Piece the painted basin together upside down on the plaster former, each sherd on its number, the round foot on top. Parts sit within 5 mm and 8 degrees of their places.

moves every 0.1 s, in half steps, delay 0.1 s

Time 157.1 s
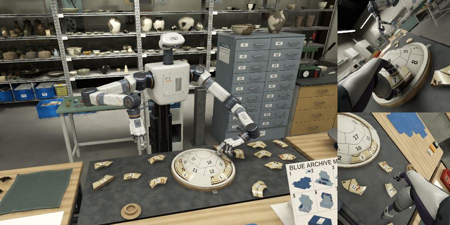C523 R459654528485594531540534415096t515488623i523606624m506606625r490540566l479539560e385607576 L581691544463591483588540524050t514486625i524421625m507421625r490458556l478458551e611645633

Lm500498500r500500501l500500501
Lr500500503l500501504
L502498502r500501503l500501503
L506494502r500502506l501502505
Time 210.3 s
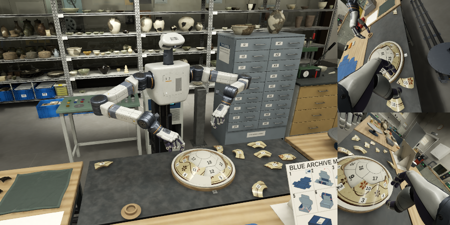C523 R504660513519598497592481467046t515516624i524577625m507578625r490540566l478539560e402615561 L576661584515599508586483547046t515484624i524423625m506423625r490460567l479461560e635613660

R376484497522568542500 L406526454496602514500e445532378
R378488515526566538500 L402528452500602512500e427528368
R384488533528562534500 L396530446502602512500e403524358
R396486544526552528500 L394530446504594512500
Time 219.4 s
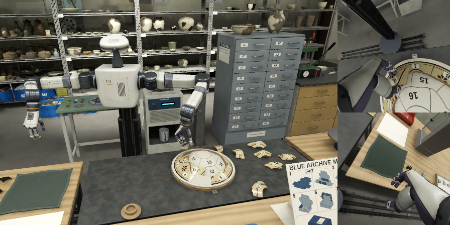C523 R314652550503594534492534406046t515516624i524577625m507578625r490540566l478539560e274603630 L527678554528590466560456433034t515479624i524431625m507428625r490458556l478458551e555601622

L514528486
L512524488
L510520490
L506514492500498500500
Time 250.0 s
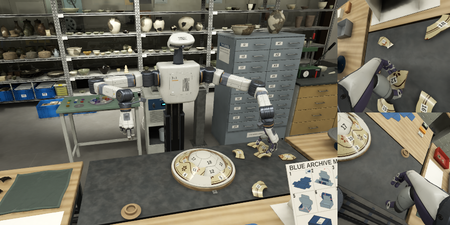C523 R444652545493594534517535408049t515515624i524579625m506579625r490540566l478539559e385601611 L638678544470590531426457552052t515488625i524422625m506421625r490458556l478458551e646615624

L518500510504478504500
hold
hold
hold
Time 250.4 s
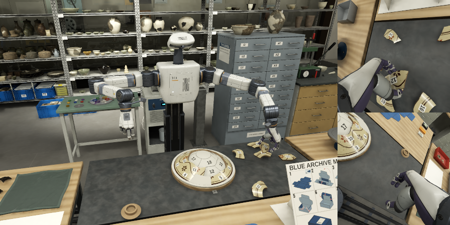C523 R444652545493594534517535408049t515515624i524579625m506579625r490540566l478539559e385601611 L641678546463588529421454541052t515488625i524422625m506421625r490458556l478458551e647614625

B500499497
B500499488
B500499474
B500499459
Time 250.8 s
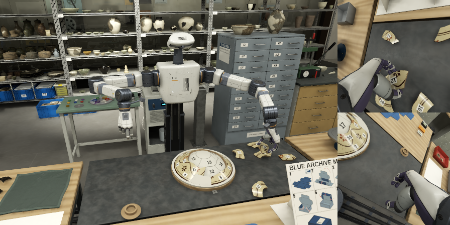C523 R442652546494594534515535407049t515515624i524579625m506579625r490540566l478539559e384601612 L638678543464588530422454543052t515488625i524422625m506421625r490458556l478458551e646614623

B500498445
B500497435
B500497428
B501497425
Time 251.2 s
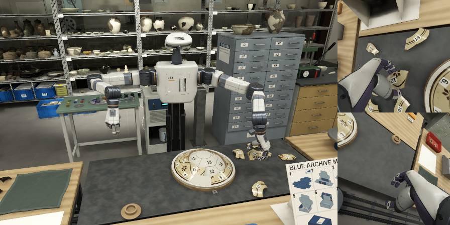C523 R421652560500594535499535406049t515515624i524579625m506579625r490540566l478539559e376601632 L613678524469588535430454555052t515488625i524422625m506421625r490458556l478458551e636614604

B501498426
B500497429
B500498435
B501498443
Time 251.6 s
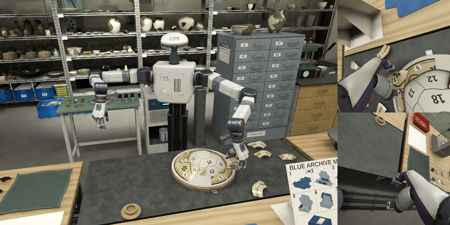C523 R398653582507594534480534408049t515515624i524579625m506579625r490540566l478539559e369601663 L578678506478588541444454568052t515488625i524422625m506421625r490458556l478458551e618614579

B501499455
B501499470
B500499485
hold
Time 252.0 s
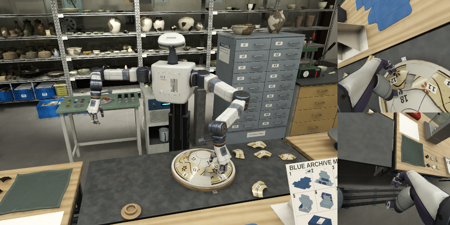C523 R387653596511594533469534411049t515515624i524579625m506579625r490540566l478539559e368601682 L557678499483588543452454575052t515488625i524422625m506421625r490458556l478458551e603614565

hold
hold
hold
hold
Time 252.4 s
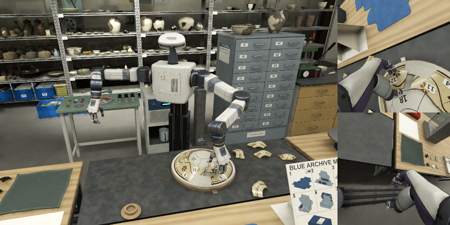C523 R387652597511594533469535411049t515515624i524579625m506579625r490540566l478539559e368601683 L558678499483588543452454575052t515488625i524422625m506421625r490458556l478458551e602614565

hold
hold
hold
hold
L496512506
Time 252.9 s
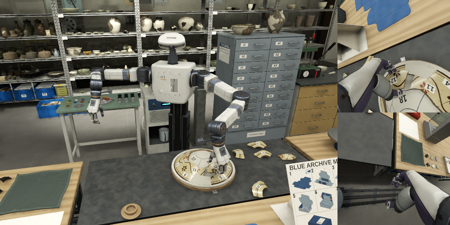C523 R387652597511594533469535412049t515515624i524579625m506579625r490540566l478539559e368601683 L557678499483588543452454575052t515488625i524422625m506421625r490458556l478458551e602614565

L494522514500502500500
L494528518
L494524516
L494522514
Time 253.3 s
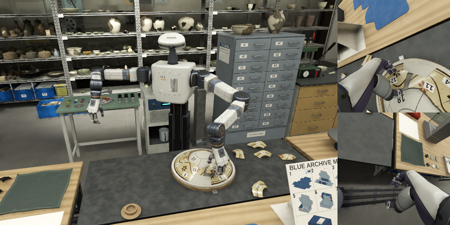C523 R387652597511594533469535412049t515515624i524579625m506579625r490540566l478539559e368601683 L556682502483588543453454575052t515488625i524422625m506421625r490458556l478458551e603615565

L496516510
L494510504498504500500
L492504500498508500500
L494500500500506500500
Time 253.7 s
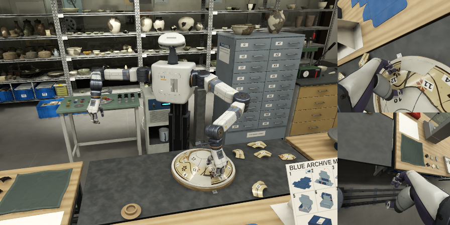C523 R387652597511594533469535412049t515515624i524579625m506579625r490540566l478539559e368601683 L555686504483589543454454576052t515488625i524422625m506421625r490458556l478458551e604616566

hold
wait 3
L502500500
hold
hold
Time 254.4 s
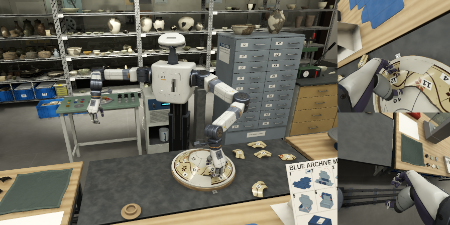C523 R387652597511594533469535412049t515515624i524579625m506579625r490540566l478539559e368601683 L555686504484589544456454577052t515488625i524422625m506421625r490458556l478458551e603617566

hold
Lt500494500i499503500m500503500
Lt499500500i500501500m500501500
Lt500502500i500498500m500498500
Lt500503500i500496500m500496500
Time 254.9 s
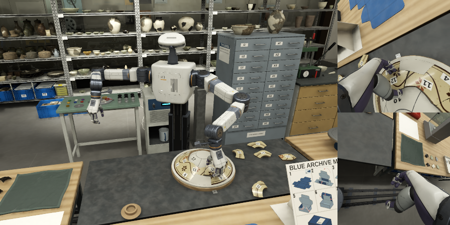C523 R387652597511594533469535412049t515515624i524579625m506579625r490540566l478539559e368601683 L555686504484589544456454577053t515489625i524421625m506420625r490458556l478458551e603617566

Li500497500
Lt500501500
L502498498
L502496496m500496500
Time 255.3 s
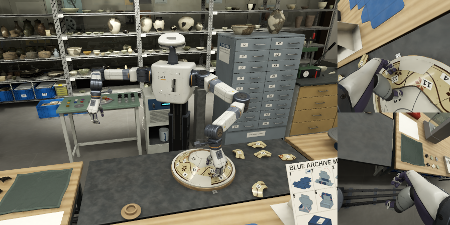C523 R387652597511594533469535411049t515515624i524579625m506579625r490540566l478539559e368601683 L555686504484589544456454577058t515492625i524418625m506419625r490458556l478458551e603617566

L504492494i500498500m500496500
L502488494t500499500m500499500r500502503l500500503
L510480488r500502506l501502505
L522468480500502502500r500501505l501503504
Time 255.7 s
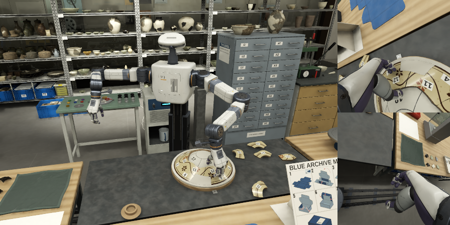C523 R387652597511594533469535412049t515515624i524579625m506579625r490540566l478539559e368601683 L555684503484589544456454577060t515491625i524417625m506415625r490459557l478458552e603616566

L550464480500510508500r500500503l501502504
L586472488500522514500r500500502l500501504
L618486499498534520500r500500502l500500503
L638492505492544526500r500500502e576488560
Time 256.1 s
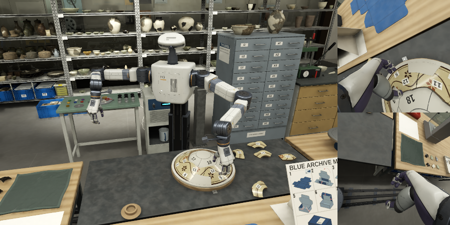C523 R387653597511594533469535412049t515515624i524579625m506579625r490540566l478539559e368601683 L565678499484588545464452580060t515491625i524416625m506416625r490460563l479461558e608614568

L644496509486550528500r500500502e574486568
L646496513478554526500r500500502e568488570
L644498515470554520500e560488570
L642498517462550512500
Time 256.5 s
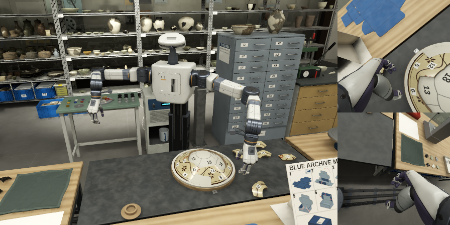C523 R387652597511594533469535412049t515515624i524579625m506579625r490540566l478539559e368601683 L594677501482588543501456590060t515491625i524416625m506416625r490460565l479461559e622612581

L642498519456546502500
L640498519450540490500
L640500519450536476500
L636502521452530464500
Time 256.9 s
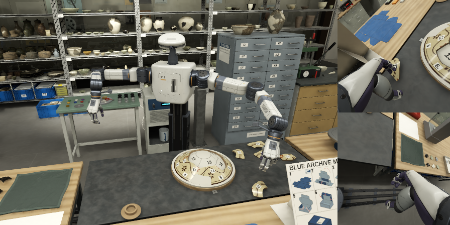C523 R387652597511594533469535411049t515515624i524579625m506579625r490540566l478539559e368601683 L623677503491598520533484593060t515491625i524416625m506416625r490460566l479461559e633608595

L636504521454526456500
L632506519462522452500
L628508517470518452500
L614510515476514458500
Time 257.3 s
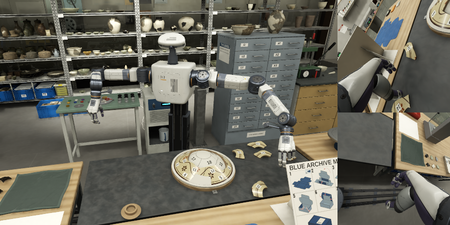C523 R387652597511594533469534411049t515515624i524579625m506579625r490540566l478539559e368601683 L652677506519597488548502588060t515491625i524416625m506416625r490460566l479461559e638602606

L590516512484508468500
L564522508490506478500
L534520502494504488500
L514510500498502494500
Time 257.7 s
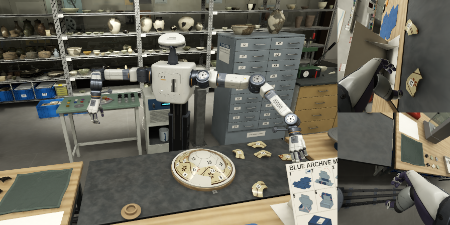C523 R387652597511594533469535411049t515515624i524579625m506579625r490540566l478539559e368601683 L672680508539588474554501584060t515491625i524416625m506416625r490460566l479461559e639602607

L502502500
hold
hold
hold
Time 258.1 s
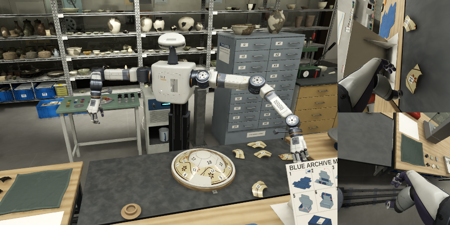C523 R387652597511594533469535412049t515515624i524579625m506579625r490540566l478539559e368601683 L674681508542587472555500583060t515491625i524416625m506416625r490460566l479461559e638602606

Lt500502500i499496501m500505499
Lt500509501i497489501m499521489
Lt500516500i494483500m499534472
Lt500518498i494484497m500532458
Li495490497m501518467
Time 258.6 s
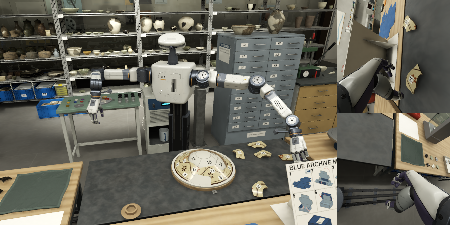C523 R387652597511594533469535412049t515515624i524579625m506579625r490540566l478539559e368601683 L674681508542587472555500583063t515500626i521404626m505439612r490460566l479461559e638602606

hold
Lm501502493
Lm500500495
Lm500500496
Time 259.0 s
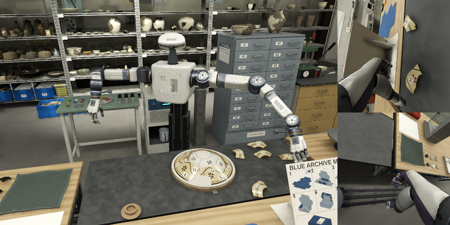C523 R387652597511594533469535412049t515515624i524579625m506579625r490540566l478539559e368601683 L674681508542587472555500583071t515512623i516394623m506457579r490460566l479461559e638602606

hold
Lm500500499
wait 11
L498508502t500494501i499506502
L498516504t500484501i499519502
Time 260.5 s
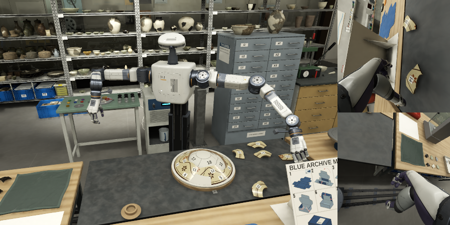C523 R387652597511594533469535412049t515515624i524579625m506579625r490540566l478539559e368601683 L674681508542587472555500583071t515512623i516395623m506457574r490460566l479461559e638602606

L496524504t500485501
L494528504i500508500
L492536502t500494500i501503500m500500499
L494542504t500499500i501500500m500499500e494518488
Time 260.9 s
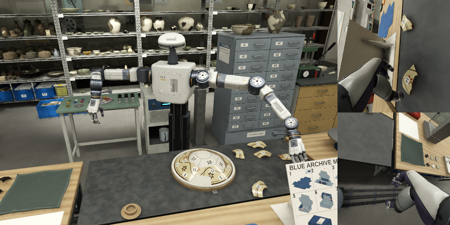C523 R387652597511594533469535412049t515515624i524579625m506579625r490540566l478539559e368601683 L673686509542587472555500583046t515496624i515412626m506457574r490460566l479461559e638604605

L500546502t500495500i500505500m500500499e494538492
L508548500t500499500i499500500m500500501e494564504
L512550498498500500500t500495500i500504500m500500499e492578502
L522550498t500501500i500498500m500500501e486584500
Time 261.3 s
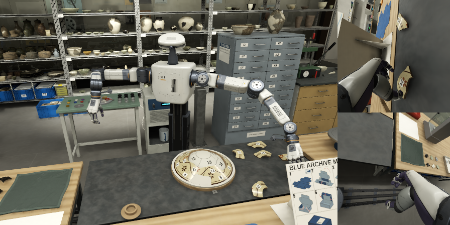C523 R387652597511594533469535411049t515515624i524579625m506579625r490540566l478539559e368601683 L672693508541587472556500583041t515492625i515414626m506456574r490460566l479461559e637609604

L524542500e484572494
L512522490e482546488
L504512494
hold
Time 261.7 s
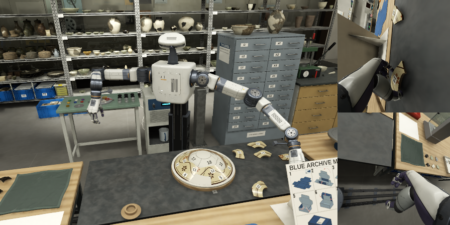C523 R387652597511594533469535411049t515515624i524579625m506579625r490540566l478539559e368601683 L676701507541587472555501583043t515493625i515413626m506456575r490460566l479461559e634623603

hold
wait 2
Lt500496500i500504500
hold
Lt500496500i500504500
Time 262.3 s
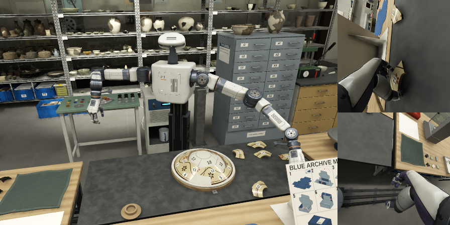C523 R387652597511594533469535412049t515515624i524579625m506579625r490540566l478539559e368601683 L676701507542586472555501583042t515492625i515414626m506456575r490460566l479461559e633624602

Lt500496500i500504500
Li500505500
Lt500501500i500500499
Lt500497500i500504500m500500499
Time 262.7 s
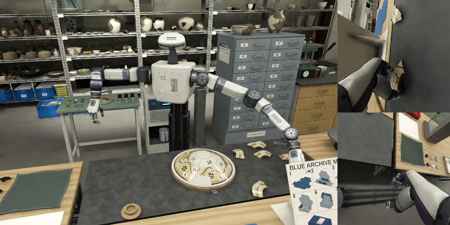C523 R387652597511594533469535412049t515515624i524579625m506579625r490540566l478539559e368601683 L676701507542586472555501583036t515488625i515418626m506456575r490460566l479461559e633624602

Lt501492499i501508499m500500497r500500498l500500498
Lt501488499i501511499r500500497l501500497
Lm500500497r500500497
L500488500t500487499i501512499m500500497r500500497l501499497
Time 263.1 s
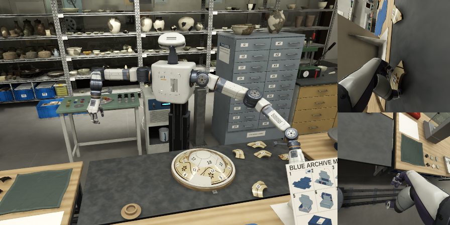C523 R387652597511594533469535412049t515515624i524579625m506579625r490540566l478539559e368601683 L676701507542586472555501583034t515488624i515420625m506456572r490460564l479461557e633624602

L500466502m500500497r500500497
L498444512506498508500m500500497r500500497l500500498
L490436528516496520500m500500497r500500497l500500498
L480446550530492536500
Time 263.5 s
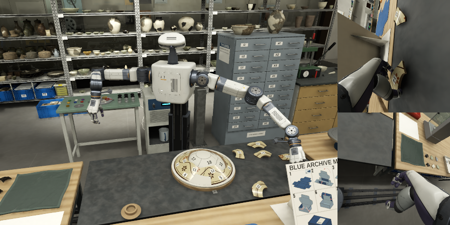C523 R387652597511594533469535412049t515515624i524579625m506579625r490540566l478539559e368601683 L676695508540588473555500583034t515487625i515420625m506456569r490460560l479460554e636618604

L466468570544488550500m500500497r500499498l500499498
L448488572558480552500
L432500558570472544500m500500497r500499498
L418504540578464530500
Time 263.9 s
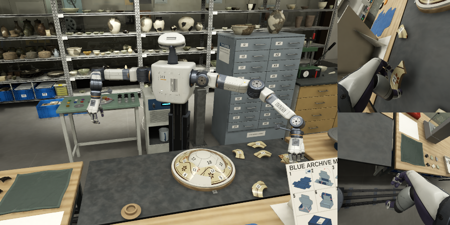C523 R387652597511594533469535411049t515515624i524579625m506579625r490540566l478539559e368601683 L668688521513599502549492587034t515488625i515420625m506456565r490459558l479459552e637609604

L408506526582456514500t501487499m500499498r499499499l500499499
L406504514576448492500
L404502510568442472500
L406500506554440454500r500498499
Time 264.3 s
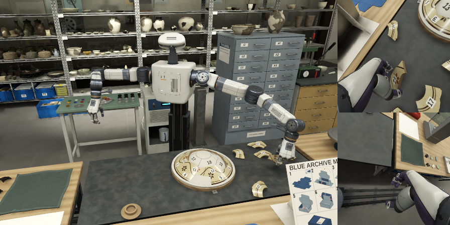C523 R387652597511594533469535412049t515515624i524579625m506579625r490540566l478539559e368601683 L650689530493584553525450583034t515487625i515420625m506455563r490459556l478458551e632617596

L410500502532440444500
L412500496512440436500
L414498490496440432500
L414498480484442430500
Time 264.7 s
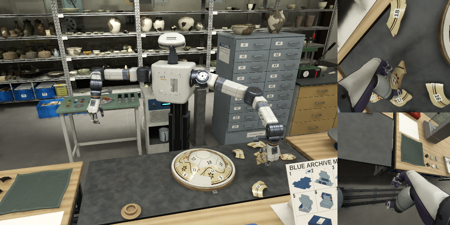C523 R387652597511594533469535412049t515515624i524579625m506579625r490540566l478539559e368601683 L632688532495571571469432566034t515487625i515420625m506455562r490457556l478458551e630617593

L416500468476446430500
L426504460470454436500
L436518460468462446500
L448532468472470454500
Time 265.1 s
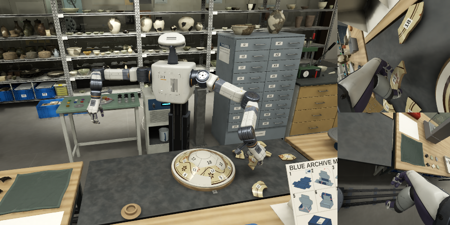C523 R387652597511594533469535412049t515515624i524579625m506579625r490540566l478539559e368601683 L616689526507581558421468553034t515487625i515420625m506455562r490457556l478458551e623624586

L470546484478478466500
L488548494486486478500
L498542500492492488500
L500528500
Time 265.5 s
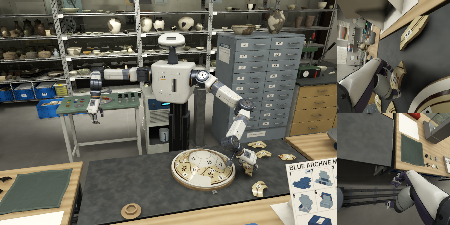C523 R387653597511594533469535412049t515515624i524579625m506579625r490540566l478539559e368601683 L609697521519586546409499541034t515487625i515420625m506455562r490457556l478458551e614633580

hold
hold
hold
Lt501493499i500507499
Lt500499500i500501500
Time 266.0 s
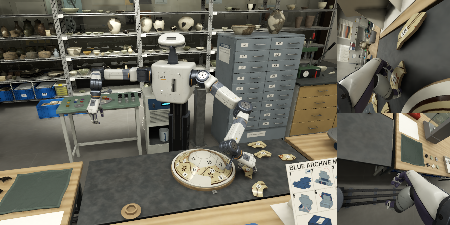C523 R387652597511594533469535412049t515515624i524579625m506579625r490540566l478539559e368601683 L609701521520587546408501540034t515487625i515420625m506455562r490457556l478458551e612635580

L500500500t500502500i500498500
Lt499503500i500496500
Lt500503500
Lt500503500m500500501
